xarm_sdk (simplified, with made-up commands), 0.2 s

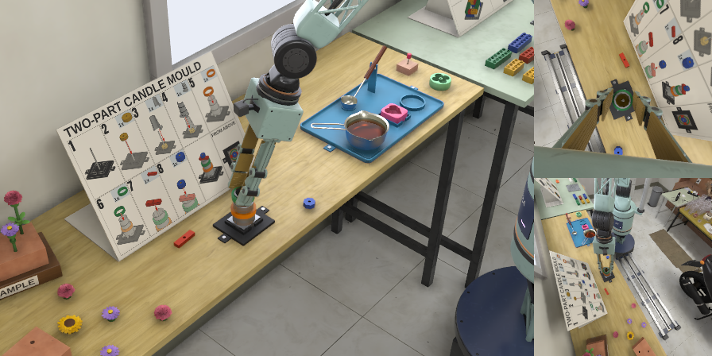R 826 236 111, 30 13 -94, 39 -92 0, 49. Camera 658 1598 1253, 6 -77 -63, -100 -9 0
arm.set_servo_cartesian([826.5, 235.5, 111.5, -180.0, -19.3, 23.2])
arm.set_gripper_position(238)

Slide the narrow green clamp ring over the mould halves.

arm.set_servo_cartesian([826.5, 235.5, 91.5, -179.9, -19.1, 23.0])
arm.set_gripper_position(194)
